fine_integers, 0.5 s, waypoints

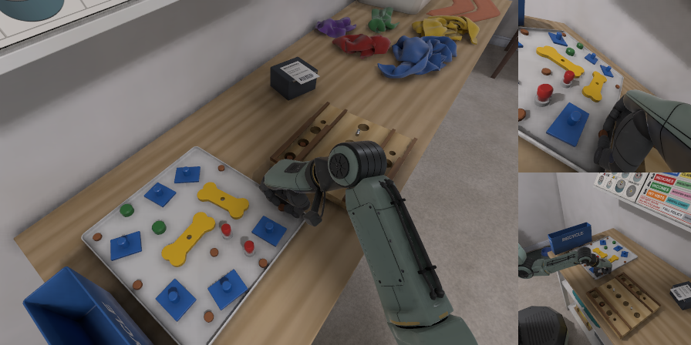R 589 -170 6, 0 0 -100, 99 10 0, 3, tips 22 39 128, 24 70 130, 8 52 83, -13 50 74. Base. Camera 362 101 573, 47 -42 -78, -69 -72 -3
58857,-17035,601,-21025,-23335,-28,325,2216,3851,12844,2433,6959,13013,769,5212,8331,-1335,4957,7377,0,0,0

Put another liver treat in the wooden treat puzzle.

59453,-18455,6070,-21196,-23104,-9,103,2200,4030,12739,2437,6786,12931,763,5212,8318,-1332,4960,7367,17,0,0
